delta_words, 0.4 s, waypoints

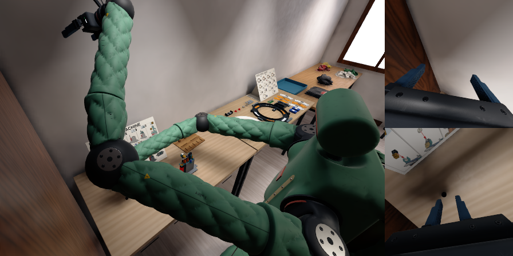R -292 874 583, 1 100 1, 93 -1 37, 32. L -409 163 759, -85 47 24, 38 23 89, 110. Base. Camera 950, 4 60 80, 100 -6 0

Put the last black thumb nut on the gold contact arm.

R left 17 down 42 near 10 ccw 1 L right 1 away 1 tipaway 0 B500500500
